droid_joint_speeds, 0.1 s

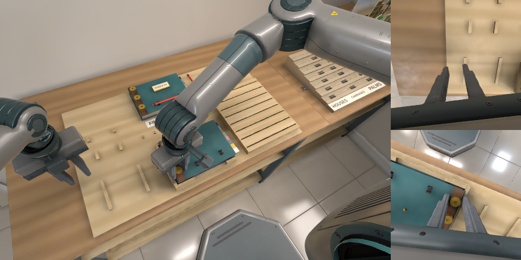R joints 85 -13 -109 93 -96 73 95, 412 208 75, 0 0 -100, -23 97 0, 33. L joints 88 73 -104 111 84 -76 -132, 505 461 121, 0 0 -100, 15 -99 0, 33. Torso joints 787. Base. Camera 190 310 695, 45 -30 -84, -48 -88 6

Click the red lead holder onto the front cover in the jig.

[0.11, 0.13, 0.10, 0.04, 0.12, 0.06, -0.09, 0.74, 0.00, 0.00, 0.00, 0.00, 0.00, 0.00, 0.00, 0.74, -0.001, 0.000, 0.000, 0.00]
